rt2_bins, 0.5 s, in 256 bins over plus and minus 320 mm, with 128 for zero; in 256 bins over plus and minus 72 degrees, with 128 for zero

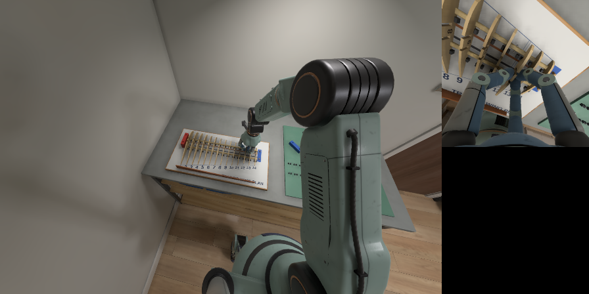R 478 173 62, 0 4 -100, 2 -100 -4, 0, tips 0 -10 146, 5 4 145, -6 4 146. Base. Camera 36 224 737, 53 11 -84, 20 -98 0

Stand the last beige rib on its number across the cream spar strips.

0 128 128 120 128 128 129 251 128 128 128 128 128 128 128 128 128 128 128 128
